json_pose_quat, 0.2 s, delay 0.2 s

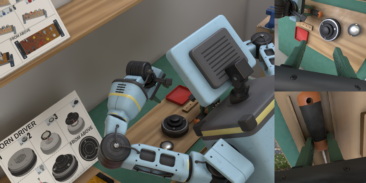R 406 -204 26, 0 0 -100, 100 1 0, 26. L 438 64 294, 0 -57 -82, -2 82 -57, 56. Base. Camera -456 1145 1360, 55 -58 -60, -76 -64 -7
{"right": {"position": [0.406, -0.204, 0.026], "rotation": [0.000, -0.702, -0.712, 0.002], "gripper": 0.026}, "left": {"position": [0.438, 0.064, 0.294], "rotation": [0.002, 0.008, -0.955, 0.296], "gripper": 0.056}, "base": [0.000, 0.000, 0.000]}

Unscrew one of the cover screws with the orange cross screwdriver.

{"right": {"position": [0.407, -0.202, 0.060], "rotation": [0.005, -0.702, -0.712, -0.002], "gripper": 0.000}, "left": {"position": [0.438, 0.039, 0.293]}}
